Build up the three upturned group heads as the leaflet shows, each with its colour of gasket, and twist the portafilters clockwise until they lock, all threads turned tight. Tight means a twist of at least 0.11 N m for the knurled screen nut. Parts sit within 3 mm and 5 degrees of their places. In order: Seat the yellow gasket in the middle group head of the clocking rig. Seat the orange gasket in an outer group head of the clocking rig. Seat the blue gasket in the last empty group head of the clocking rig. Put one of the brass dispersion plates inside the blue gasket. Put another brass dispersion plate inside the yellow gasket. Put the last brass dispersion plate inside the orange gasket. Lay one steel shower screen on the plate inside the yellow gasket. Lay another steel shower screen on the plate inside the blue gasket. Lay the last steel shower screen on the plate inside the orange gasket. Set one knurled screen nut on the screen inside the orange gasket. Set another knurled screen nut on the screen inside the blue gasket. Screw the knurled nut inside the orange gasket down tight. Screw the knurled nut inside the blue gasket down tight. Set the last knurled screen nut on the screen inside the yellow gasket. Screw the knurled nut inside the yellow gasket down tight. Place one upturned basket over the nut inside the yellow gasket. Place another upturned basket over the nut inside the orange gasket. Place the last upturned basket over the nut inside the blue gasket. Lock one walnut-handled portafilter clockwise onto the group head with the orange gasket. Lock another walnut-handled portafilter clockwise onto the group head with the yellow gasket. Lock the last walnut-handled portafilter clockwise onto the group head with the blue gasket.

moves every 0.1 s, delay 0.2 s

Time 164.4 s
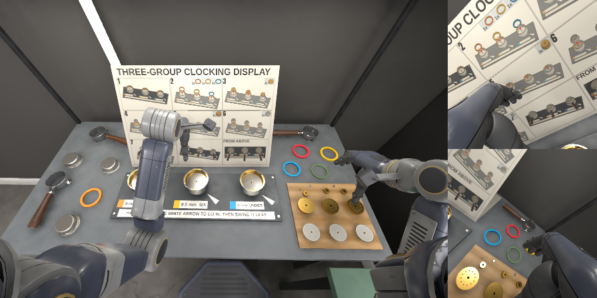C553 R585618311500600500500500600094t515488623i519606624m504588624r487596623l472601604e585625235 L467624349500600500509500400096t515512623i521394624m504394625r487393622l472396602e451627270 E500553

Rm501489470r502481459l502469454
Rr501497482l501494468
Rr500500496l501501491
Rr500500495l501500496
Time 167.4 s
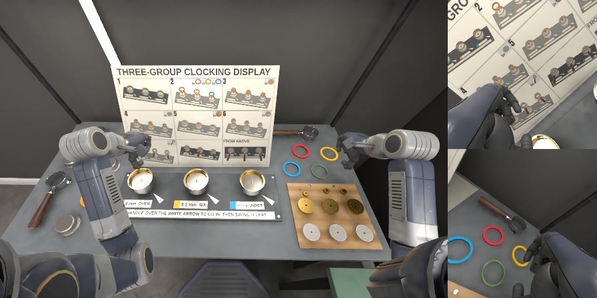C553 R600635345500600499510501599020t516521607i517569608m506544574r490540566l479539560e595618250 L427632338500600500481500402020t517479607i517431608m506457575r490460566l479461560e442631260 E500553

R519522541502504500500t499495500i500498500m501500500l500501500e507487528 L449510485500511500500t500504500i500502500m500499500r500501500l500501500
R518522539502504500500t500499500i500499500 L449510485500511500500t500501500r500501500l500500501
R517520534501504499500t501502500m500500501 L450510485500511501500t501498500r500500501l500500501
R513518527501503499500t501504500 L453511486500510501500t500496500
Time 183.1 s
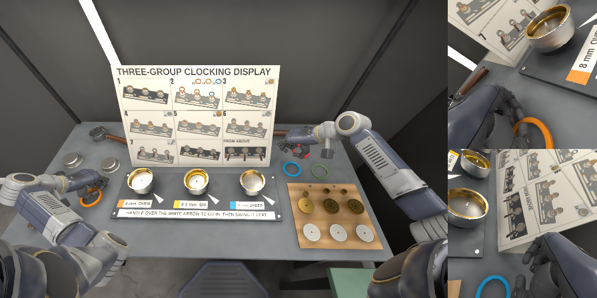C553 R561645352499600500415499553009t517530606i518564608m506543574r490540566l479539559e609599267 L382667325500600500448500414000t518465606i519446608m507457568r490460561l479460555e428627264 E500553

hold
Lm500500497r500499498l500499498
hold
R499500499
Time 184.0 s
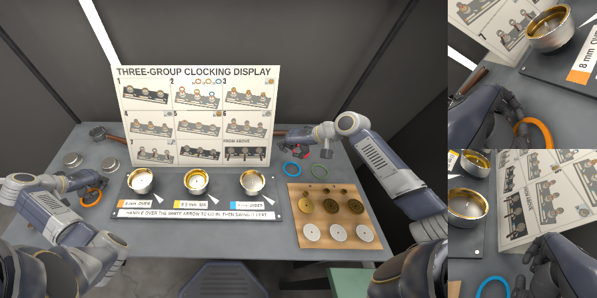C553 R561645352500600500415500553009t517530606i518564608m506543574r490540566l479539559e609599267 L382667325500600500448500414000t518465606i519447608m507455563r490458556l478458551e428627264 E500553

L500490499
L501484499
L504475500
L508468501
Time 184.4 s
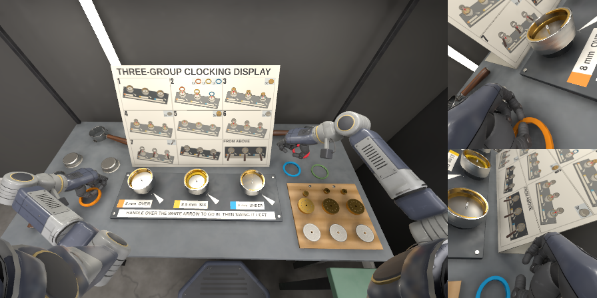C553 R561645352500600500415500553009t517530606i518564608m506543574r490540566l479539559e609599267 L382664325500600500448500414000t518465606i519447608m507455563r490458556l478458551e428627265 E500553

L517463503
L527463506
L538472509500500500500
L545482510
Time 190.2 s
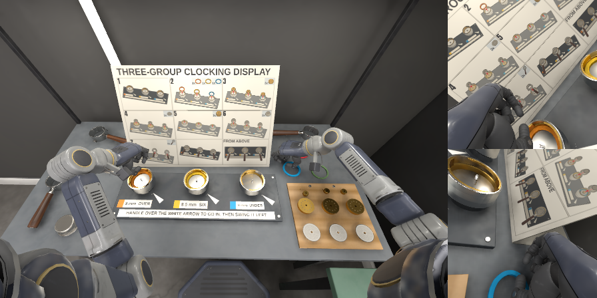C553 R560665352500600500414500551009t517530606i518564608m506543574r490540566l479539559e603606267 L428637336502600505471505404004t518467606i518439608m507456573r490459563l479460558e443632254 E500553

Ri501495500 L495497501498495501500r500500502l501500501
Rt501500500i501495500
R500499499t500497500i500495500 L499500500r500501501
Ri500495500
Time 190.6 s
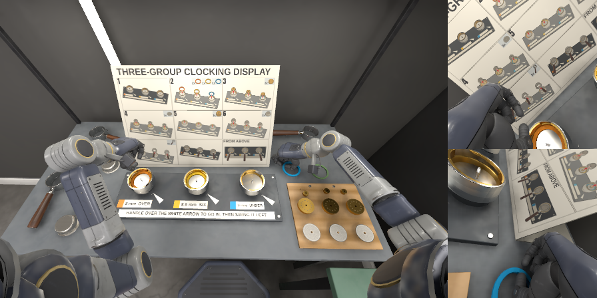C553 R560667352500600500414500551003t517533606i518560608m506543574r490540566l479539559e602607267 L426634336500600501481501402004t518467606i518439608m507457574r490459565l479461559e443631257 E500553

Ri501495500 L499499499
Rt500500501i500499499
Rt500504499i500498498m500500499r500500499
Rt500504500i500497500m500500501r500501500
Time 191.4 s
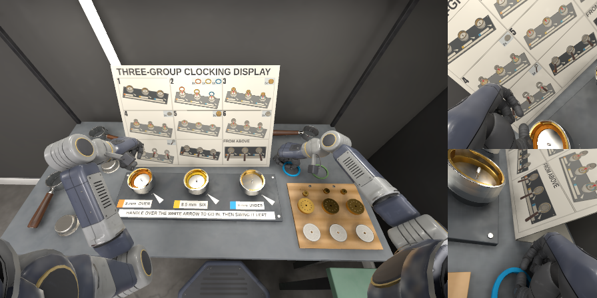C553 R560667352500600500414500551000t517534607i519552608m507543574r490540566l479539559e602606267 L426634336500600501481501402004t518467606i518439608m507457574r490460566l479461560e443631257 E500553

R499490499t501503498
R499484499t501505498i501495498m500500497r500500497l501500497
R497476497m500500497r500500497l501500497
R494468496m500500497r500500497e509488502
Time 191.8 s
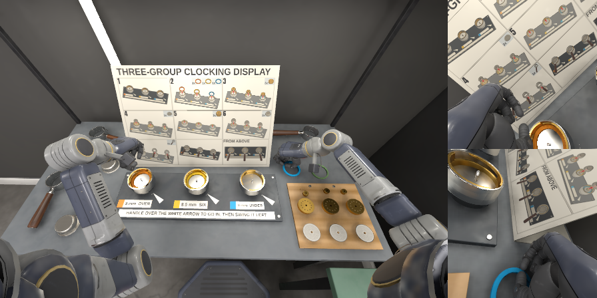C553 R560664352500600500414500551000t518535606i520552607m507543572r490540564l479539558e603605267 L426634336500600500481500402004t518467606i518439608m507457574r490460566l479461560e442631257 E500553

R485463492t500506497m500500497r500500497l500500498e510486503
R475463488m500500497r500500497l500500498
R465471483
R458481480i501496497m500500497r500501497l500501498
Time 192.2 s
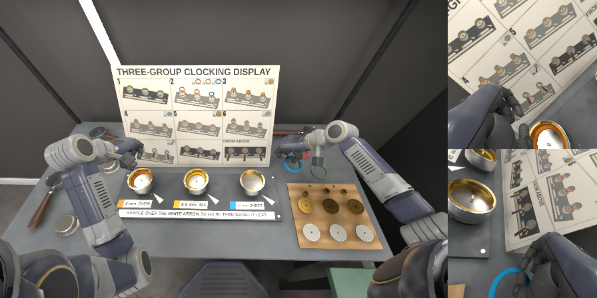C553 R555650350500600500414500551000t518534607i519552608m507543568r491540560l479539555e607601267 L426634336500600500481501402004t518467606i518439608m507457574r490460566l479461560e442631257 E500553

R455491478
R454497478e493503509
R456500480m500501498r499501499l500501499
R461501482
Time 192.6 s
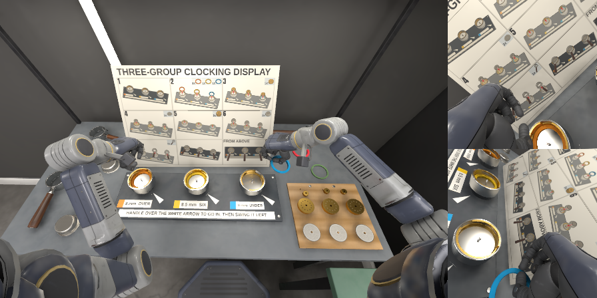C553 R537643341501600500414500551000t518534607i520552608m507543565r491541557l479540552e606602269 L426634336500600500481500402004t518467606i518439608m507457574r490460566l479461560e443631257 E500553

R468503484
R475505487m500501499r500501499l500501499
R483506490
R490506494
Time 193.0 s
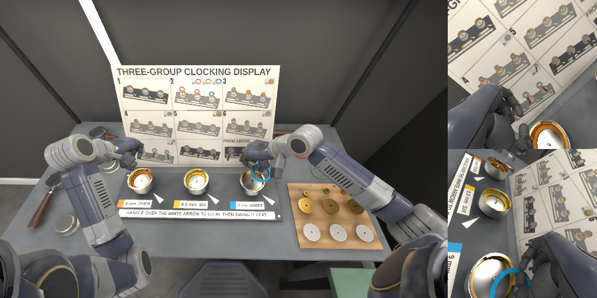C553 R521644334501600500414501551000t518535607i520552608m507544563r490541557l478541552e601605272 L426634336500600500481500402004t518467606i518439608m507457574r490460566l479461560e443631257 E500553

R495504497
hold
hold
R501500500500500496500
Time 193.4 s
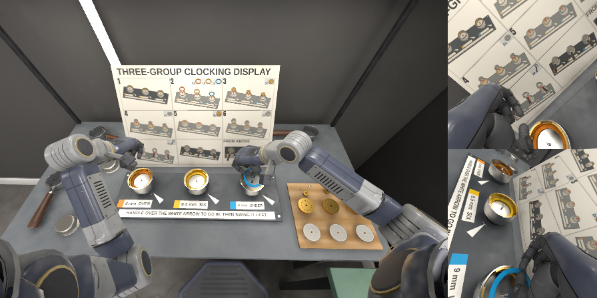C553 R517646332500600500414500551000t518535607i520552608m507545563r490542556l478541551e600606273 L426634336500600500481501402004t518467606i518439608m507457574r490460566l479461560e443631257 E500553

R500500500500500493500
R500501499502500498500
R500502499504500506500
R502503498506500509500
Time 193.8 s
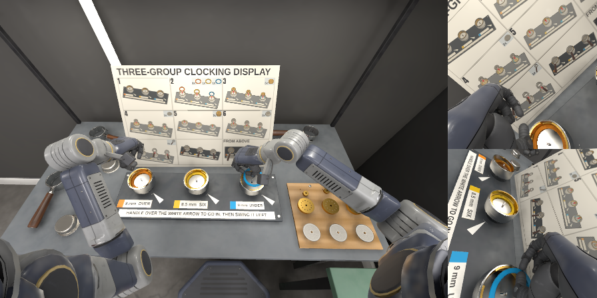C553 R517646333506600500414505551000t518535607i520552608m507545563r490542556l478541551e599606274 L426634336500600500481501402004t518467606i518439608m507457574r490460566l479461560e443631257 E500553

R503503497506500509500e504509475
R502504497505500508500
R501505498503500506500
R501505499502500504500
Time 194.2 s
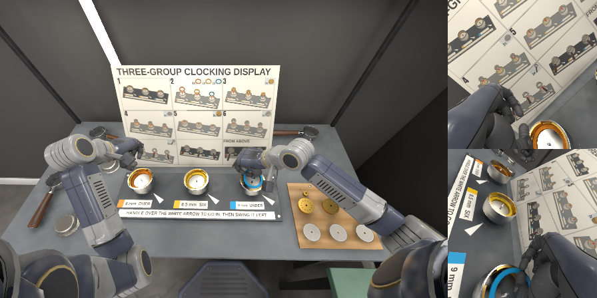C553 R517648333493599508415490551000t518535607i520552608m507545563r490542556l478541551e601610264 L426634336500600501481501402004t518467606i518439608m507457574r490460566l479461560e443631257 E500553

R501503499
R500502499501500501500
R500501498
R501500498
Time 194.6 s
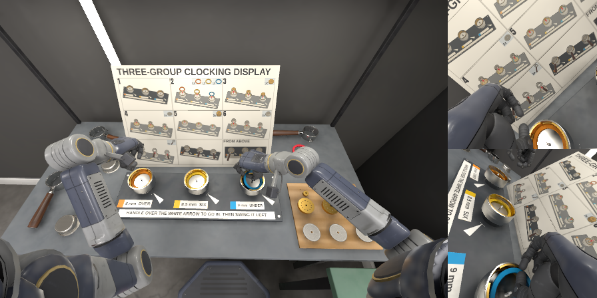C553 R518650332488599511415484551000t518535607i520552608m507545563r490542556l478541551e601612260 L426634336500600500481500402004t518467606i518439608m507457574r490460566l479461560e443631257 E500553

hold
hold
Rt501504498i500497499r500501500
Rt500502499i500499499
Rt500499500i500501500r500499500
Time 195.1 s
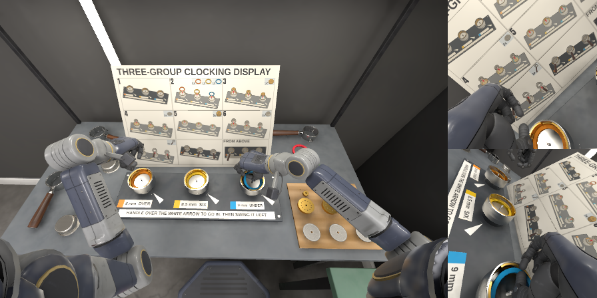C553 R518650332488599511415484551000t518535607i520552608m507545563r490542556l478541551e601612260 L426634336500600500481501402004t518467606i518439608m507457574r490460566l479461560e443631257 E500553

Rt500498500i500502500r500499500
Rt500496501i500504500
Rt500496500i499508500m500499504r500499502l500499502
Rt500499500m500499506r500499506l500498505
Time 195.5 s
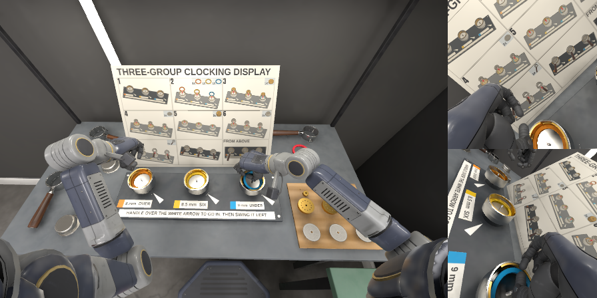C553 R518650332488599511415484551001t518533607i520553608m507545563r490542556l478541551e601612260 L426634336500600500481501402004t518467606i518439608m507457574r490460566l479461560e443631257 E500553

Rt500501499i499505500r500499505
R500500499500500501500i499502500m500500506
R501500497501499505500m500500506r500500502l501499503
R501499496501499507500r500500502
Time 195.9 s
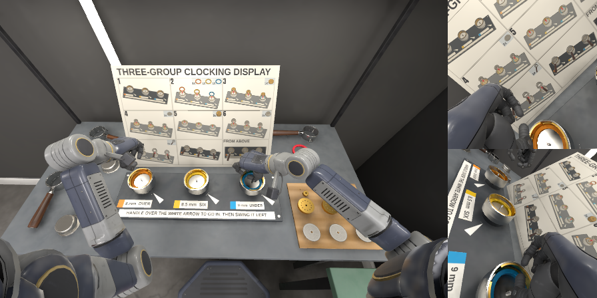C553 R518650332488599511415484551006t518532607i519561608m507544568r490540561l478539555e601612259 L426634336500600500481501402004t518467606i518439608m507457574r490460566l479461560e443631257 E500553

R502500496499500502500l501499502
R502501497497500497500r500500502l500500502
R501500499497500496500r500500502
hold
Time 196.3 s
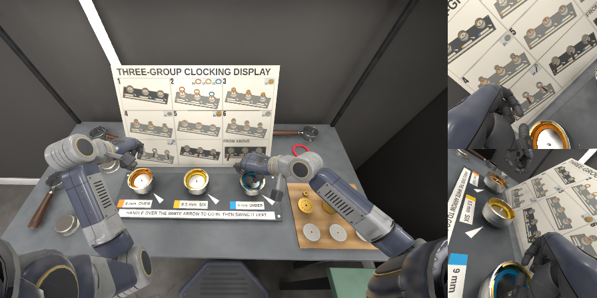C553 R518650331483598511416480550005t518532606i518561608m507544574r490540563l479538558e601612258 L426634336500600501481501402004t518467606i518439608m507457574r490460566l479461560e443631258 E500553

Rr500500502
hold
hold
R500498499
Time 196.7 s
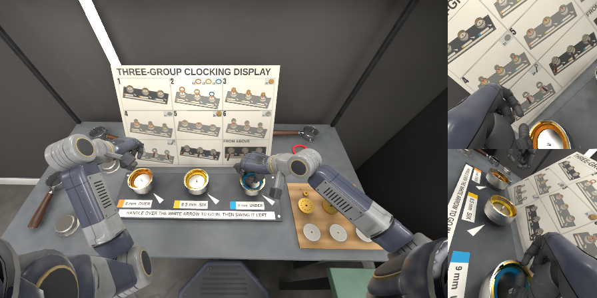C553 R519650331486599509415483551005t518532606i518561608m507544574r490540566l478539559e601611259 L426634336500600500481501402004t518467606i518439608m507457574r490460566l479461560e443631257 E500553

R500495499
R500490499500502500500
R502484499500504500500
R508477499499507500500
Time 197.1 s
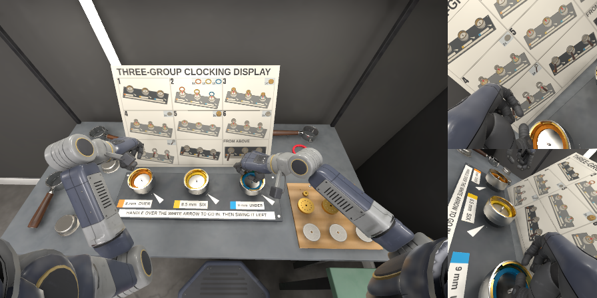C553 R519648331486599509416483552005t518532606i518561608m507544574r490540566l478539559e601611259 L426634336500600500481500402004t518467606i518439608m507457574r490460566l479461560e443631257 E500553

R515471499498511500500
R526470500497514500500e511491493
R537474500496516499500
R545481500496516499500
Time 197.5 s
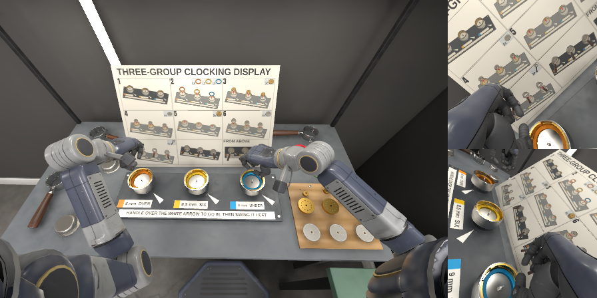C553 R526637331487599508425485565005t518532606i518561608m507544574r490540566l478539559e605609257 L426634336500600500481501402004t518467606i518439608m507457574r490460566l479461560e443631257 E500553

R549487500497516499500
R551492500497517499500
R551496500497517499500e507494475
R550498500497517499500e506494477
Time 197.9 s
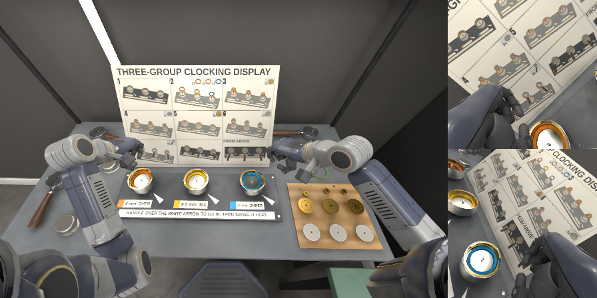C553 R547630332490599506444489582005t518532606i518561608m507544574r490540566l478539559e608606246 L426634336500600500481501402004t518467606i518439608m507457574r490460566l479461560e442631257 E500553

R550500500497517499500e503495480
R551500500498517498500e502496482
R551499501498517498500e503495485
R551499501498517499500
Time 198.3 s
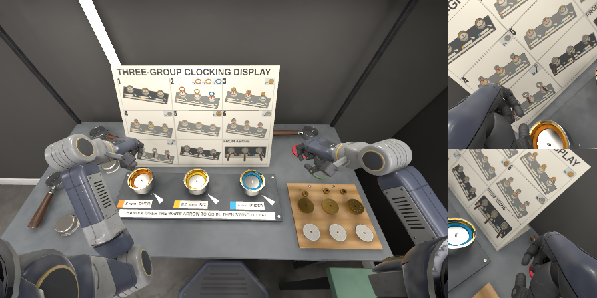C553 R570630332493600504467493594005t518532606i518561608m507544574r490540566l478539559e610604236 L426634337500600501481501402004t518467606i518439608m507457574r490460566l479461560e442631258 E500553

R550500500498517499500
R551500500498517498500
R551499500498517498500e505493496
R550500500498517498500e506492498
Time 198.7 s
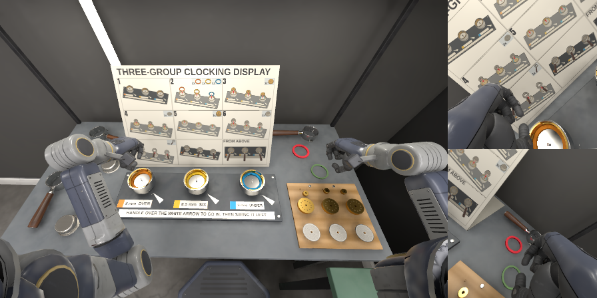C553 R593630332495600503493497600005t518532606i518561608m507544574r490540566l478539559e611603232 L426634337500600501481501402004t518467606i518439608m507457574r490460566l479461560e442631258 E500553

R550500500498517498500e505493500
R547501500499516498500e504494502
R542502500499514498500
R535503500499512498500
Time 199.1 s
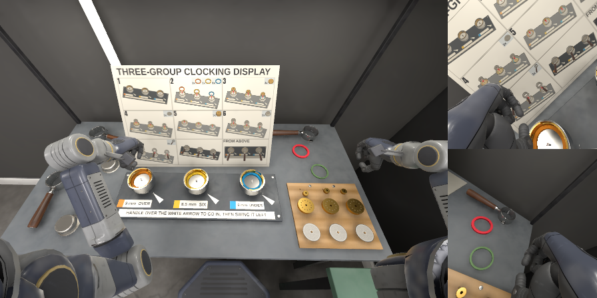C553 R615631333497600501519500598005t518532606i518561608m507544574r490540566l478539559e613599231 L426634337500600501481501402004t518467606i518439608m507457574r490460566l479461560e442631258 E500553

R528504500499510498500
R518506499500507498500
R511505499500505499500
R504503499 L499500499
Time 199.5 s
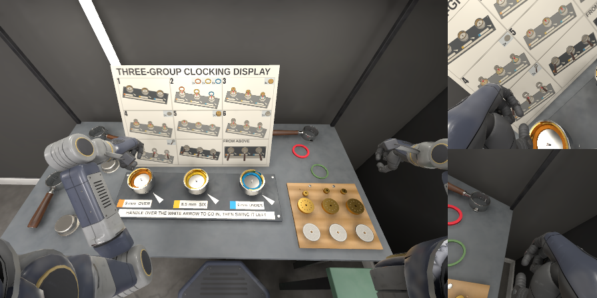C553 R628633333500600500533500594005t518532606i518561608m507544574r490540566l478539559e613599232 L426634336500600500481500402004t518467606i518439608m507457574r490460566l479461560e442631258 E500553

R500500499
hold
R499499499
hold
hold
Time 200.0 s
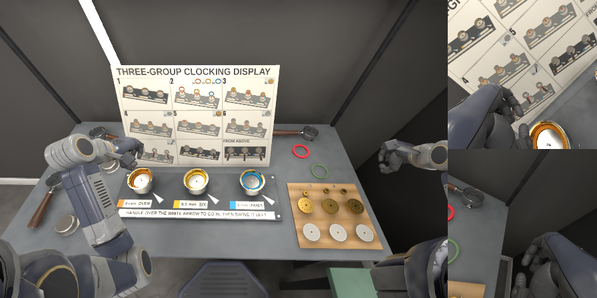C553 R630634333500600499536501593005t518532606i518561608m507544574r490540566l478539559e613599232 L426634337500600500481500402004t518467606i518439608m507457574r490460566l479461560e442631258 E500553

hold
R498498499
hold
R499499499
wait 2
B499503500
B495511500
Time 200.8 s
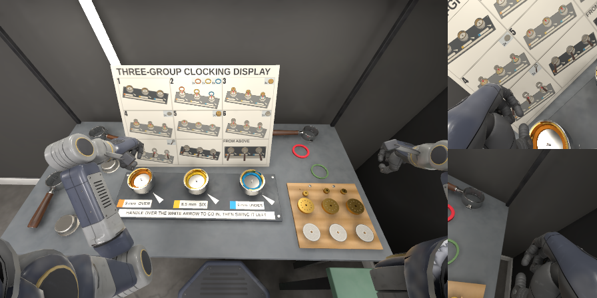C553 R629634333500600500536501593005t518532606i518561608m507544574r490540566l478539559e613599232 L426634337500600500481500402004t518467606i518439608m507457574r490460566l479461560e442631258 E500553

R498498499 B489522499
B484533498
B480543498
B477550498
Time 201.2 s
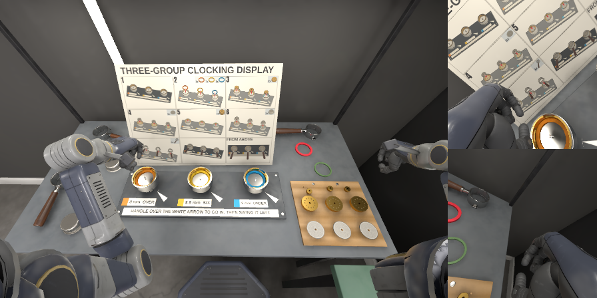C553 R628634332499600499535501594005t518532606i518561608m507544574r490540566l478539559e611599231 L425634336500600500481500402004t518467606i518439608m507457574r490460566l479461560e440631257 E500553

B475554498
B474556498
B474555498
B476552498
